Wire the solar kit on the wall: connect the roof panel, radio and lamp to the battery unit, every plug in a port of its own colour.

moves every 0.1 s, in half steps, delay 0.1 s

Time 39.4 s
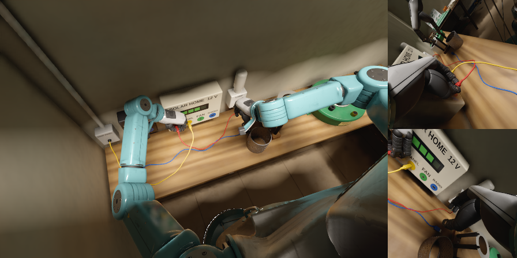C561 R541665352505600505468497595032t515523624i521571625m504571625e618611342 L479679350500599512402503480005t516466624i522445625m504447625e455642275

L504500493
hold
hold
Lt501470487i498518492m501512494
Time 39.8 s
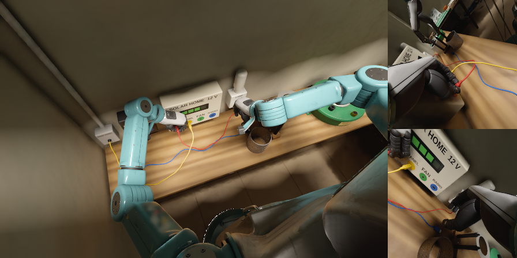C561 R541665353505600505468497595032t515523624i521571625m504571625e618611342 L479679350500599513402502480005t514466624i521445625m504447625e454643273

R500500500 L500500498t500489497i499506498m500504498
L500500500500500500500t501500500i498499500m500499500
Lt500500499i496498500
L500492500t500501500i499498500m500498500
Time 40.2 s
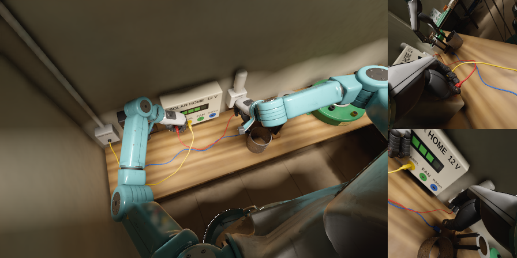C561 R541665353505600505468497595032t515523624i521571625m504571625e618611342 L479678350500599513402502479009t514469625i522444625m504445626e454643273

L501482496t500501500i500497500
L505464485500496500500t500504500i500494500m500493500
L510454474500492500500t501508499i500489500m500487499
L516452456500482498500i499489500m500487499
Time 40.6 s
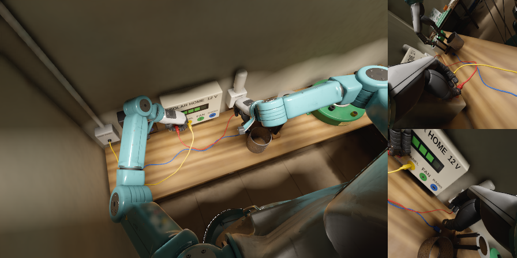C561 R541665353505600505468497595032t515523624i521571625m504571625e618611342 L480673348499599513403502478017t514472625i522439625m504441626e452642271

L519454445500476498500t501504500
L518462449498476498500
L513472460498482500500
L507486479498490500500i500499500
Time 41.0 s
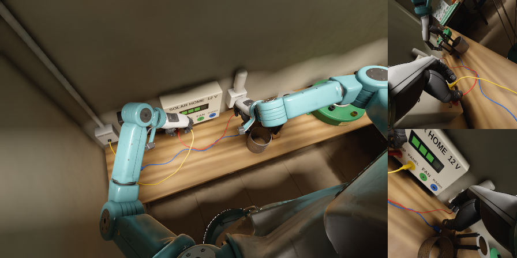C561 R541665353505600505468497595032t515523624i521571625m504571625e618611342 L483664337498599513407503463033t515478624i521430625m504430625e448644261

hold
L500500500
hold
hold
Le516514503
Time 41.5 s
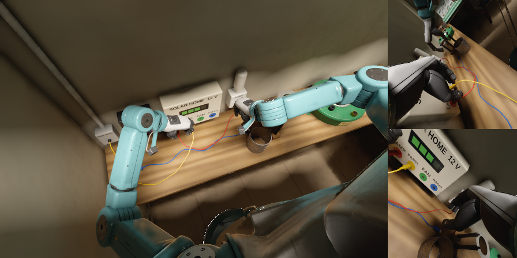C561 R541665353505600505468497595032t515523624i521571625m504571625e618611342 L484663335498599512408503460033t515477625i521429625m504430625e447644260

L500500502e535530510
Le548540515
Le553540518
Le555536519
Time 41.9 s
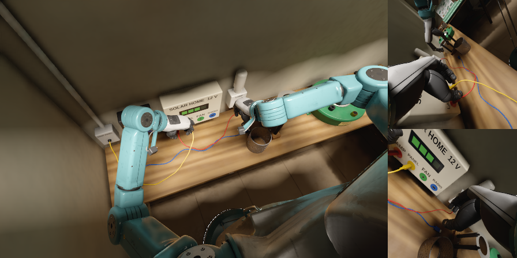C561 R541665353505600505468497595032t515523624i521571625m504571625e618611342 L484663336498599512408503460033t515477625i521429625m504430625e456651263

Le551528518
hold
hold
hold
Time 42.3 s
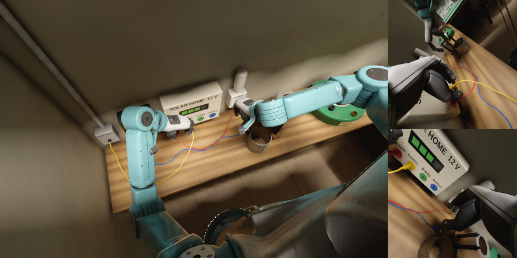C561 R541665353505600505468497595032t515523624i521571625m504571625e618611342 L484663336498599512408503460033t515477625i521429625m504430625e463655265

L487502495500490500500e487500483
L474504488500478500500e475500466
L465506484500470498500e477504458
L459508483500466498500
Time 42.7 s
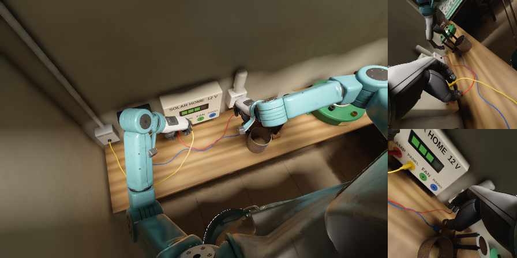C561 R541665353505600505468497595032t515523624i521571625m504571625e618611342 L480664334497599512413503451033t515477625i521429625m504430625e459655260

L457508482498464498500
L457508482498464500500
L455510482500464500500
L455510482500464498500
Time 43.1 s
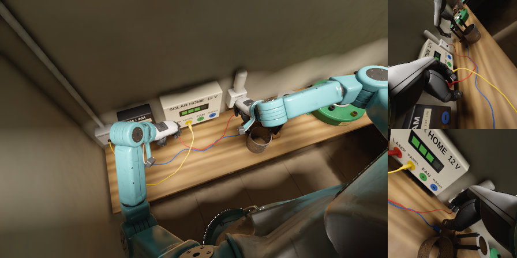C561 R541665353505600505468497595032t515523624i521571625m504571625e618611342 L471665330495599510429504430033t515477625i521429625m504430625e458657251

L457508482498464498500
L457508482498462500500
L455508482498462500500
L455508482500464500500e510510474
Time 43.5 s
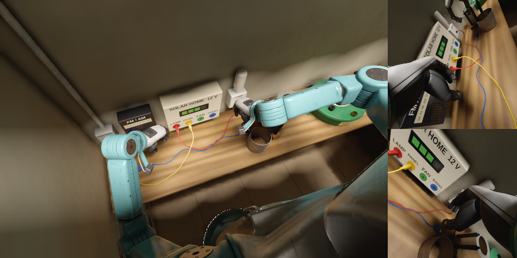C561 R541665353505600505468497595032t515523624i521571625m504571625e618611342 L463667327494599508447504415033t515477625i521429625m504430625e458658245

L457508482500464500500
L457510482498464500500
L457512482498464500500
L456512484500464498500
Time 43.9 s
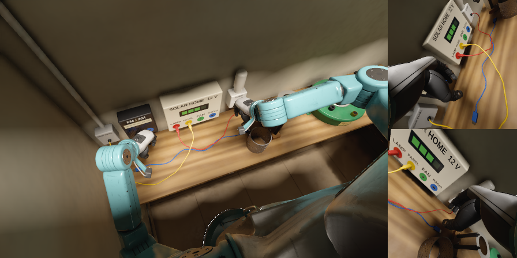C561 R541665353505600505468497595032t515523624i521571625m504571625e618611342 L452669323493600506475504403033t515477625i521429625m504430625e460661239

L456518484500464498500
L456524484498464500500
L456536484498464500500
L458550486498464500500
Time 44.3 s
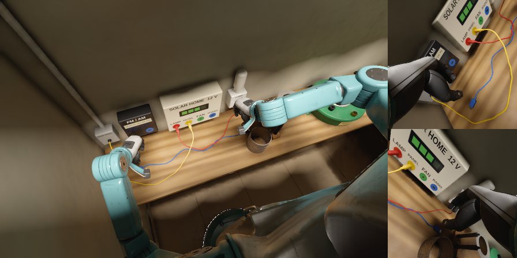C561 R541665353505600505468497595032t515523624i521571625m504571625e618611342 L443674319493600503502503400033t515477625i521429625m504430625e463663235

L458570488498464500500
L459584491500466500500e543522489
L467580493500470500500
L475564494500476500500
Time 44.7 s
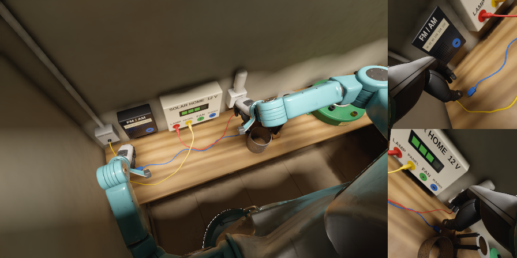C561 R541665353505600505468497595032t515523624i521571625m504571625e618611342 L434689317494600501527502404033t515477625i521429625m504430625e471667232

L484536497500486500500
hold
hold
hold
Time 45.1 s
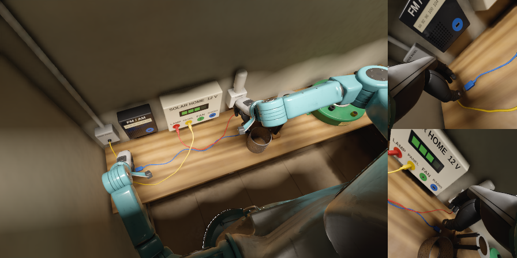C561 R541665353505600505468497595032t515523624i521571625m504571625e618611342 L431695316494600500535502406033t515477625i521429625m504430625e473667232

hold
L517524508
L530548513500500502500
L528554510
L519544506
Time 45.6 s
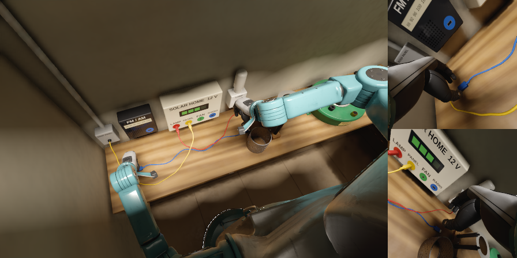C561 R541665353505600505468497595032t515523624i521571625m504571625e618611342 L436703318493600500535502406033t515477625i521429625m504430625e477669232

L508526502
L504510501
hold
L500504500
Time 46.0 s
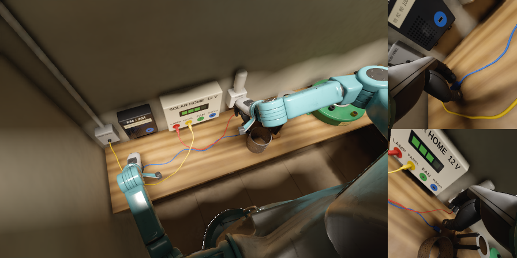C561 R541665353505600505468497595032t515523624i521571625m504571625e618611342 L437706318493600500535502406033t514477624i521429625m504430625e479669232

Lt501499500
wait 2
Lt501495500i500504500m500504500
hold
Lt501494500i500504500m500504500
Lt501494500i500504500m500504500
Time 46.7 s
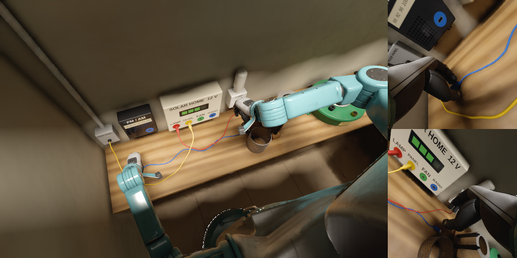C561 R541665353505600505468497595032t515523624i521571625m504571625e618611342 L437706318493600500535502406027t514476625i521433625m504434625e478669232

Lt501494499i500504500m500504500
Lt501493499i500504500m500504500
Li500504500m500504500
Lt500495500i500504500m500504500
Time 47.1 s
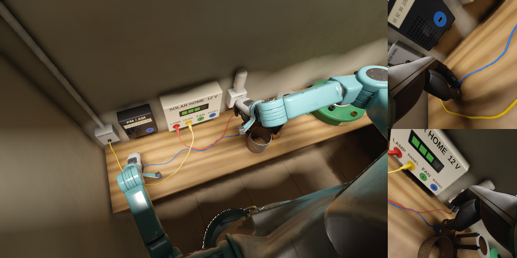C561 R541665353505600505468497595032t515523624i521571625m504571625e618611342 L437706318493600500535502406018t515471624i521438625m504438625e478669232

Lt500496500i500504500m500505500
Lt500495500i500505500m500505500
Lt501496499i500502500m500501500
Lt501488497i500505498m500502499
Lt502481494i500510496m500504497
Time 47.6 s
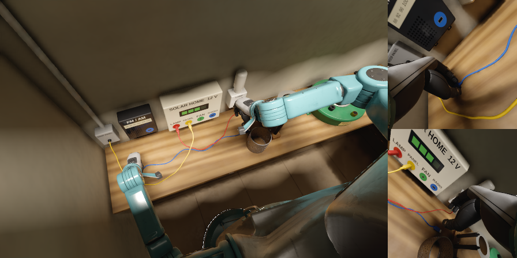C561 R541665353505600505468497595032t515523624i521571625m504571625e618611342 L437706318493600500535502406014t515470625i521441626m504441626e479669232

Lt502479493i499511495m500506497
Lt502479493i499512495m500507497
hold
hold
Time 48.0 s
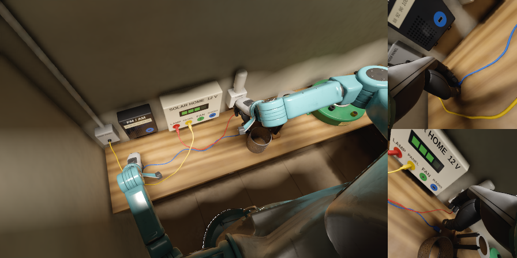C561 R541665353505600505468497595032t515523624i521571625m504571625e618611342 L437706318493600500535502406012t515468624i521442625m504442625e479669232

L495476495
L489450487500500502500
L479444477499498506500
L473454467498498510500
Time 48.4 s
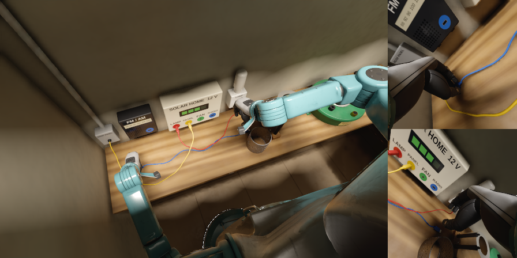C561 R541665353505600505468497595032t515523624i521571625m504571625e618611342 L436701317492600500535502406012t515468624i521442625m503442625e477669231

L469462464495496511500
L469468466495496511500
L468470468496496509500
L472474471496498509500
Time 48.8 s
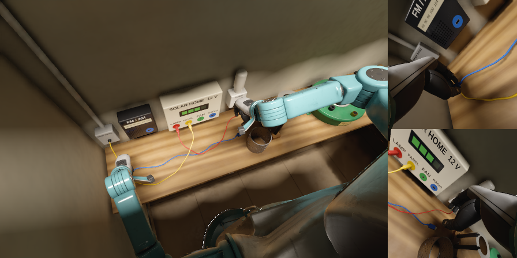C561 R541665353505600505468497595032t515523624i521571625m504571625e618611342 L428691309484599497538503407012t515468624i521442625m503442625e473667226

L482484482497498505500
hold
hold
hold
